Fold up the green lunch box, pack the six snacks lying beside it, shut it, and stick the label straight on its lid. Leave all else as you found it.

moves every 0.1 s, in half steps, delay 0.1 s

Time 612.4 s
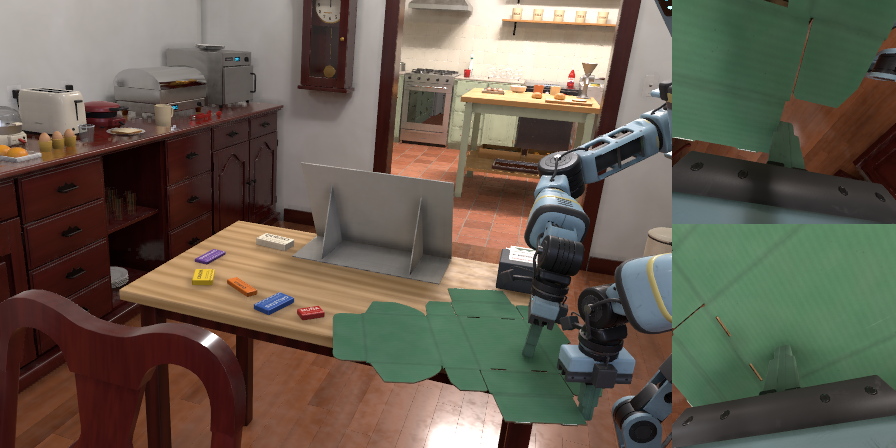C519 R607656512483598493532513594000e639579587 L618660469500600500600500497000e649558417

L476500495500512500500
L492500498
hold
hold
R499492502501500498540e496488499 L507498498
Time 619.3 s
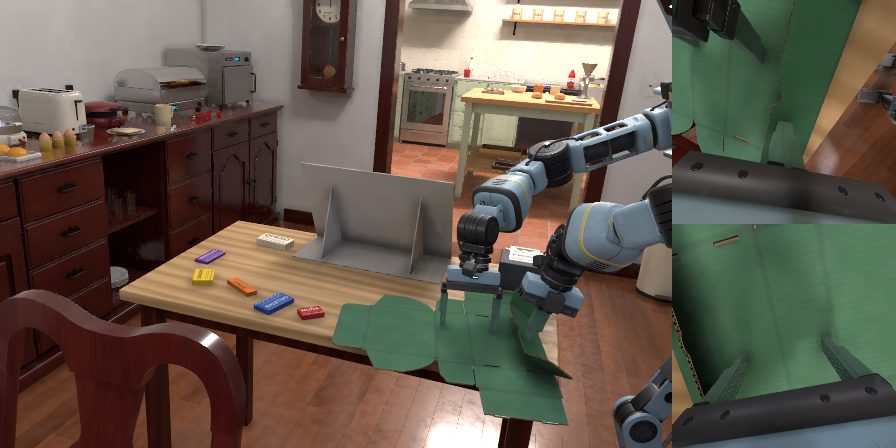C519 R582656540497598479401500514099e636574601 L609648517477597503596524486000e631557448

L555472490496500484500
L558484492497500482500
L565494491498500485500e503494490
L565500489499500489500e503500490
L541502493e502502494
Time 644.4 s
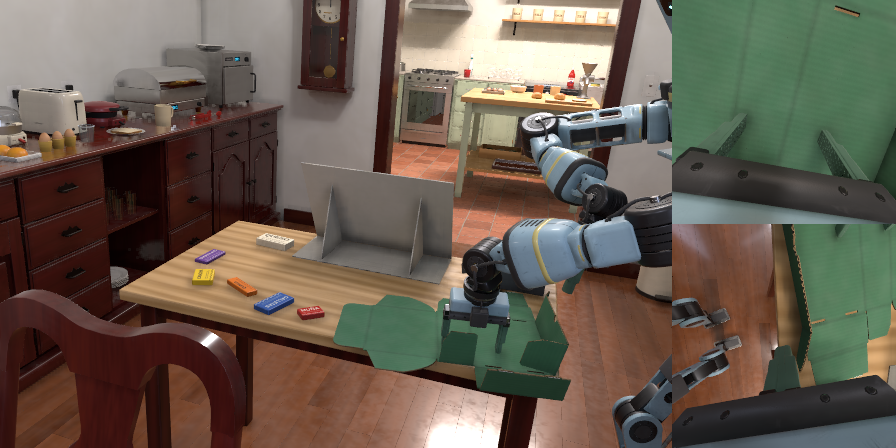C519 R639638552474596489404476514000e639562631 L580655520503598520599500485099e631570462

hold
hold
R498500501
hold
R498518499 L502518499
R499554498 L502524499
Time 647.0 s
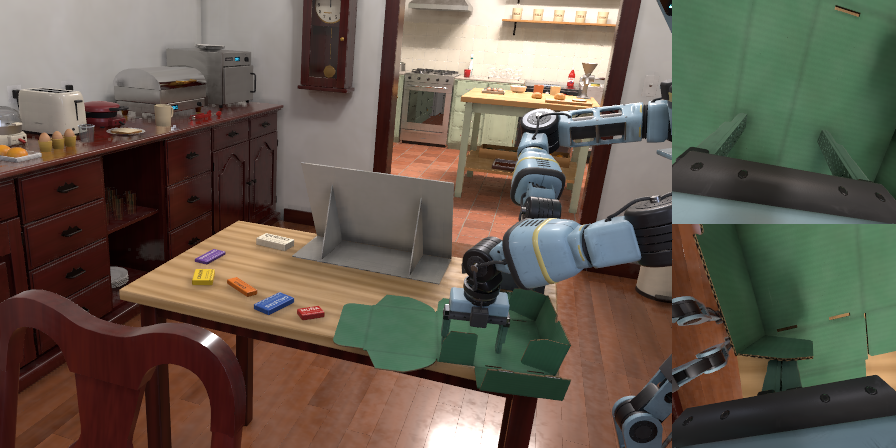C519 R621650557495599487401497515007e639560632 L580655520503598520599500485099e631570462

R511498491499500496540
R493500488498500499540
R488502484500500500531
R483502472
R484502460e486500461
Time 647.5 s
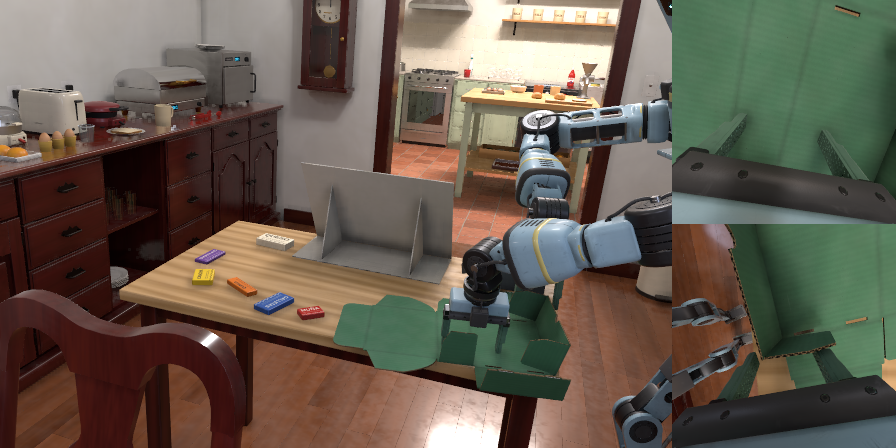C519 R624649553498599487401500515074e638561630 L580655520503598520599500485099e631570462

R498502454
R510502457
R509502476
R500500492
hold
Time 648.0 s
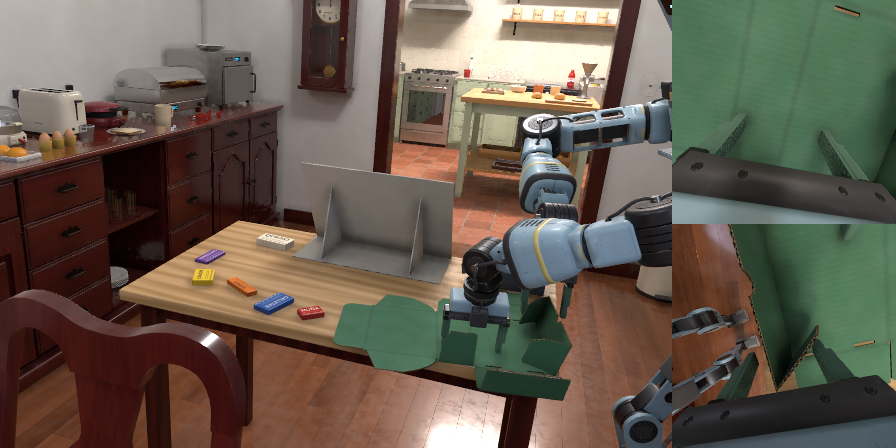C519 R625649544498599487401500515074e635562621 L580655520503598520599500485099e631570462

hold
R487502488500500500460
R477500479500500500460
R482500482501498498460
R491500493498498499460
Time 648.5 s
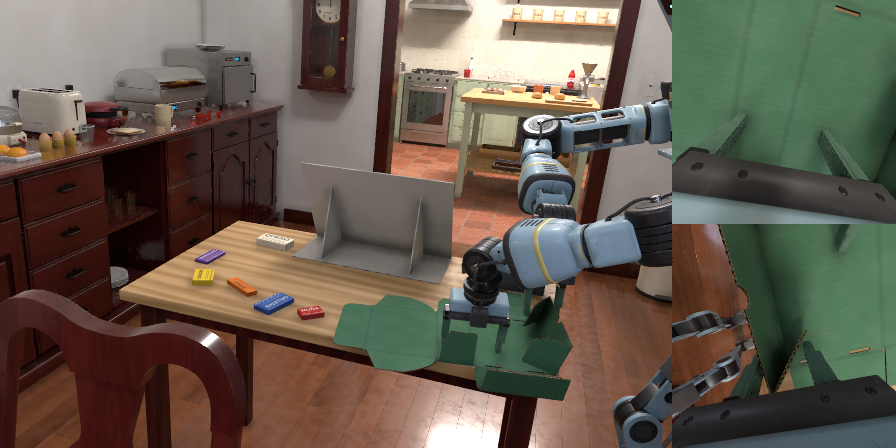C519 R622649541498599487401500515045e635562619 L580655520503598520599500485099e631570462

R496502501498500499462
hold
hold
hold
R500500500501500498505
R499492502
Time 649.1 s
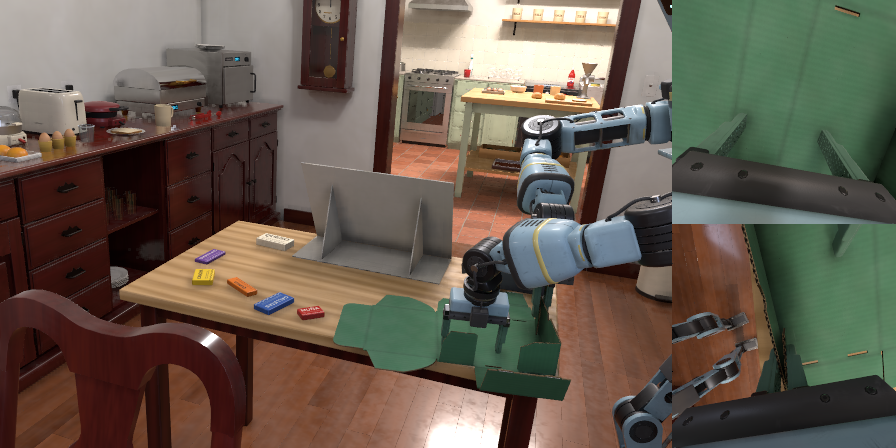C519 R621648540497599486401500515009e635562618 L580655520503598520599500485099e631570462

R499470502501498498500
R496450501500498500497
R496438499e493458509
R493436502501504498500e493454509
R475460522505522495500
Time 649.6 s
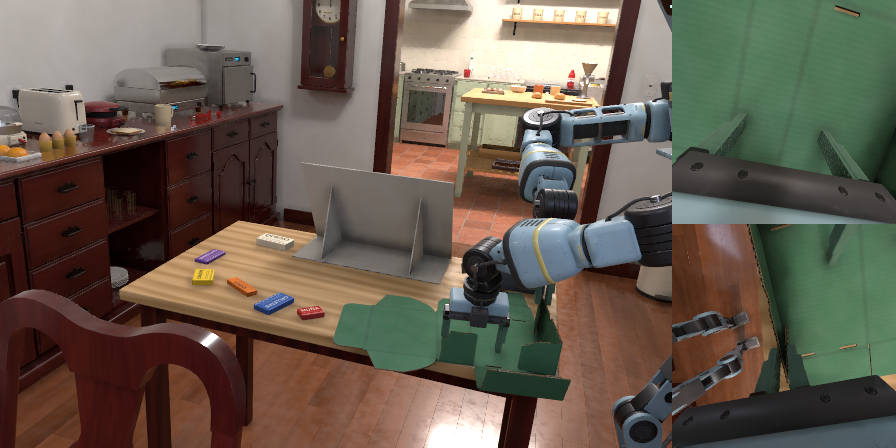C519 R622639541497599486401499515012e634556620 L579655520503598520599500485099e631570462

R453488543508542492500
R433502560511560491500
R424504572513570491503
R419504579514576494500
R418504577516576496500e501492504
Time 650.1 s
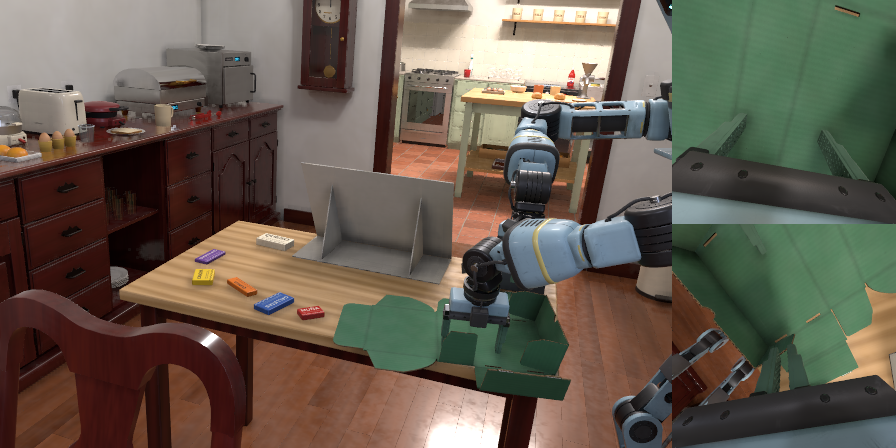C519 R608633553499600495417502556012e635553625 L579655520503598520599500485099e631570462

R418504577517576499500e499492496
R419508575516576500500e497500489
R426528572516576502500
R434548564517574505500
R458562540515562506500
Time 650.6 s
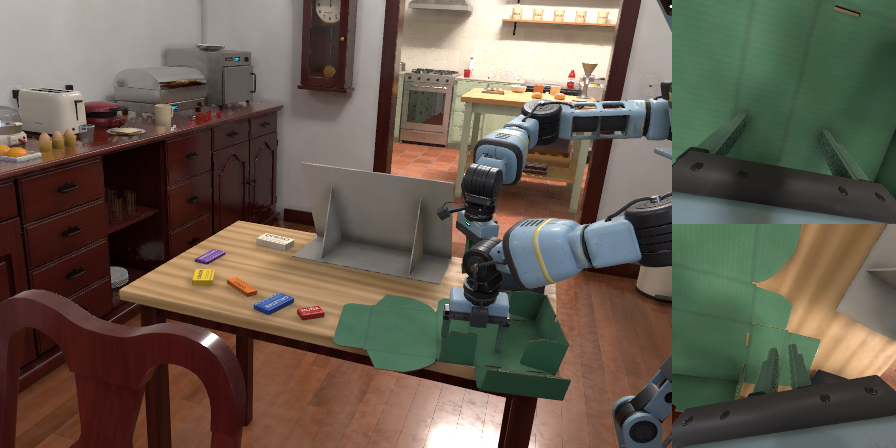C519 R587635574502600509477491597015e634553623 L579655520503598520599500485099e631570462

R482564514512550508500
R493544502507528504500
hold
hold
hold
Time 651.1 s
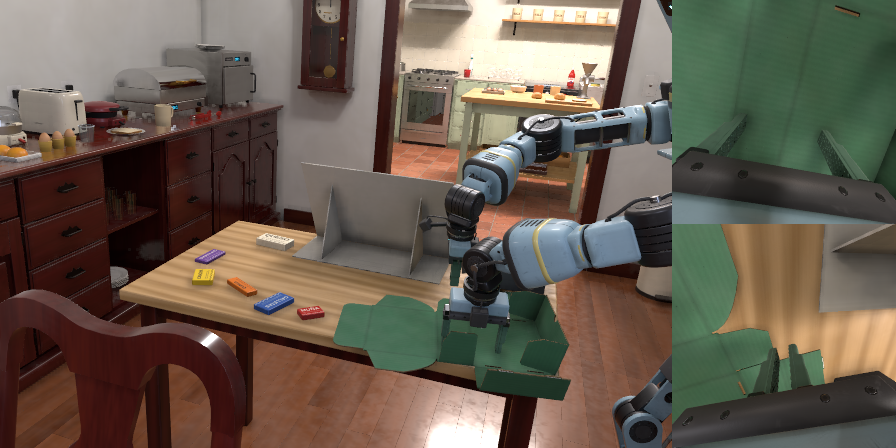C519 R581647580503598517515483597015e634562616 L579655520503598520599500485099e631570462

hold
R496502499500500500500
R496518501500500500485
R495546505
R496556505e504528478
R496544499e502520478
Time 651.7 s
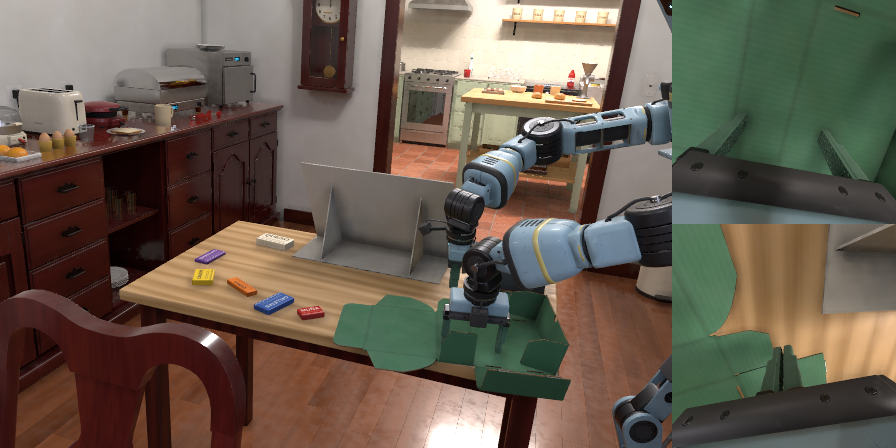C519 R581651580503599517515483597000e634564614 L579655520503598520599500485099e631570462

R494526490
R497514482
R495504482
R496502486
R496494486 L502526499
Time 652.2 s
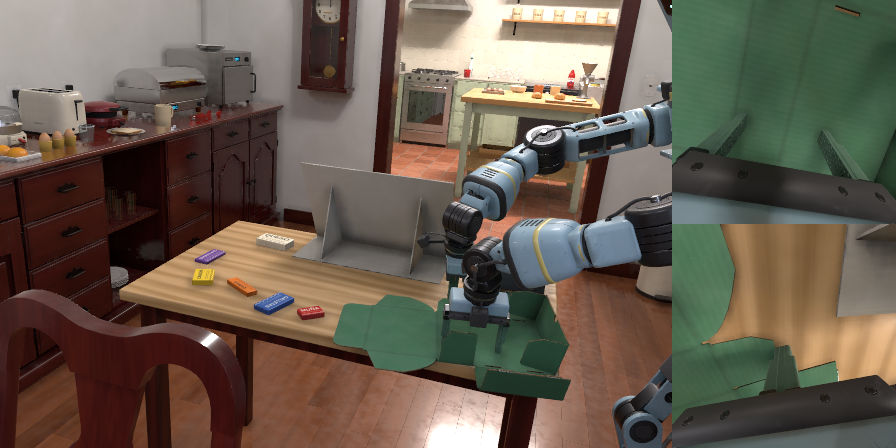C519 R581657579503598518515482597000e635568609 L579655520503598520599500485099e631570462

R495482488
R494472484
R493468479
R493468473494500500500
R492468469489500501500
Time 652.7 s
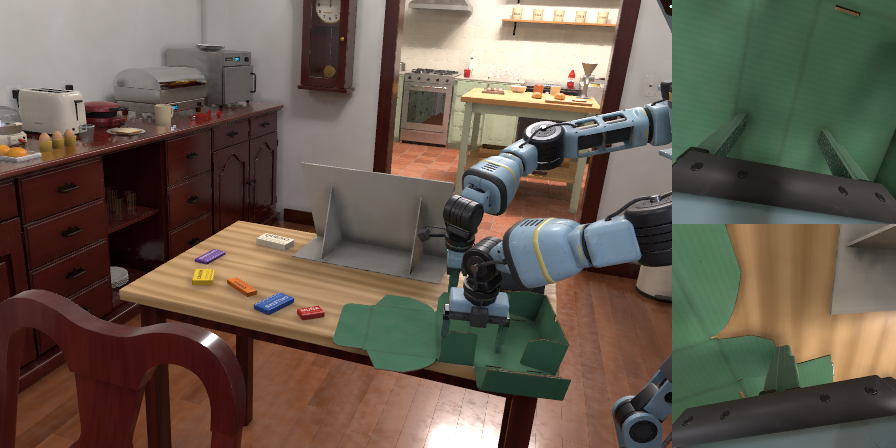C519 R581652577503598518515481597000e634565610 L579655520503598520599500485099e631570462

R493472465482500503500
R492480462480500505500
R491486458478500504500
R490490454476500504500
R489498449476500504500e501502504
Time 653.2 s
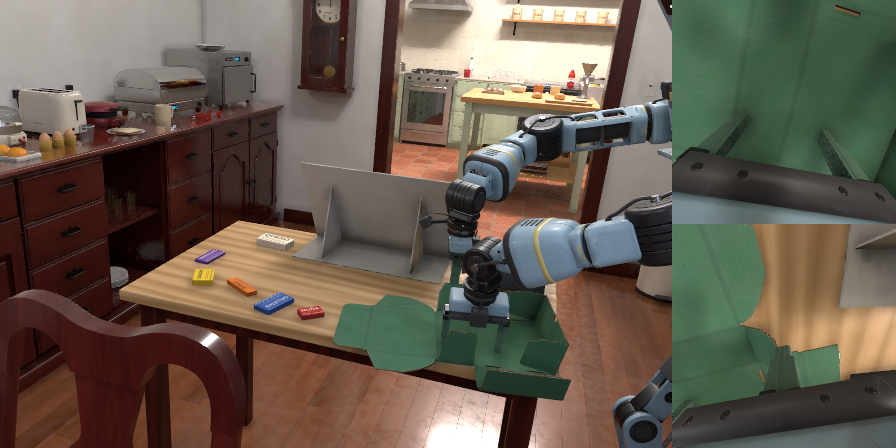C519 R579643571500600506515494599000e634561614 L579655520503598520599500485099e631570462

R488498453479500502500
R490502454481500503500
R490508456481500503500
R490516456481500503500
R489524457478500504500
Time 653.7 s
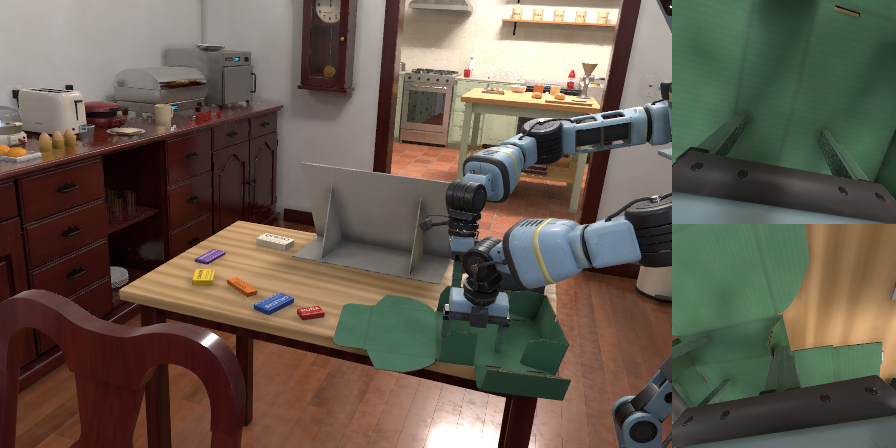C519 R578643557498599486515514598000e634564613 L579655520503598520599500485099e631570462

R490530462482500503500
R492536469
R493538475498500499500
R495538482
R495532488
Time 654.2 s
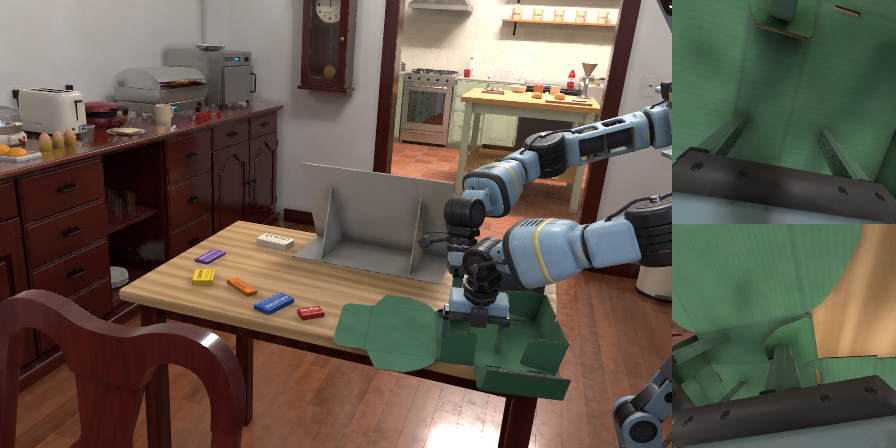C519 R576651548496597474514526596000e635571607 L579655520503598520599500485099e631570462

R497524495
R496516499
R498512499
R498498506502500499500
R500472515507500498500e490472522
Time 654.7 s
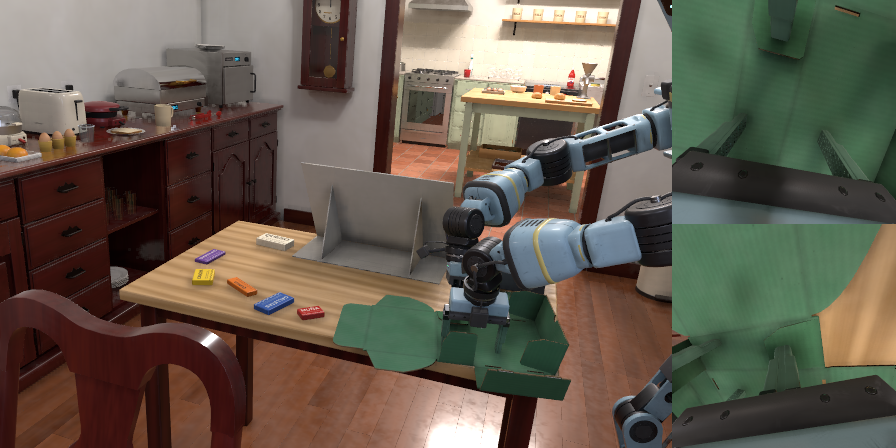C519 R576655546496597474514526595000e636574602 L579655520503598520599500485099e631570462

R501450527509500498500e487454538
R503444542511500499500
R506446554513500497500
R507442558516500496500
R506452545514500496500
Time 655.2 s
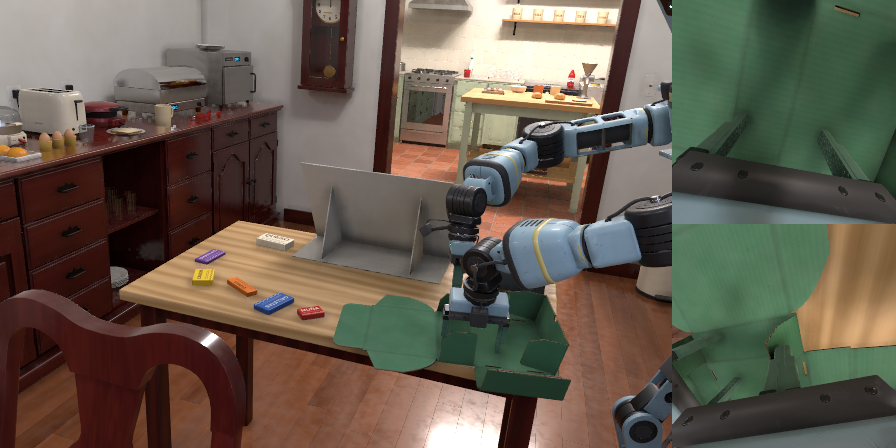C519 R577643555497599483515517597000e634564613 L579655520503598520599500485099e631570462

R500478521
hold
hold
R498502499
hold
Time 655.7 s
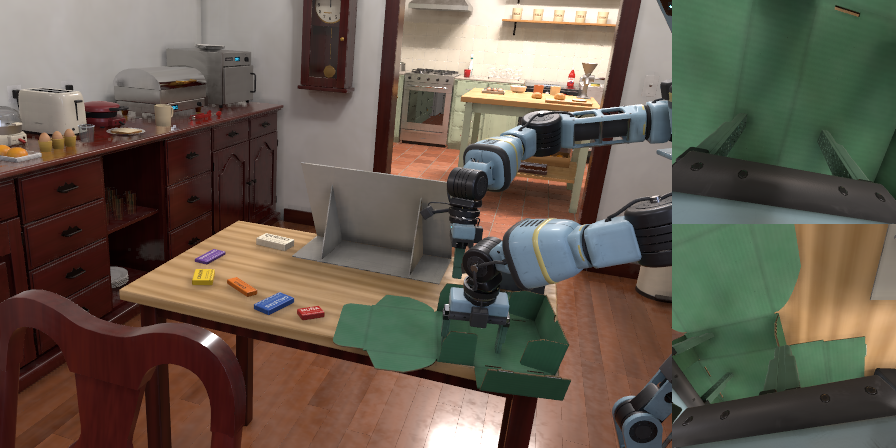C519 R578636561498599489515511598000e634559617 L579655520503598520599500485099e631570462

hold
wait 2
R496506499
hold
R496504499
hold
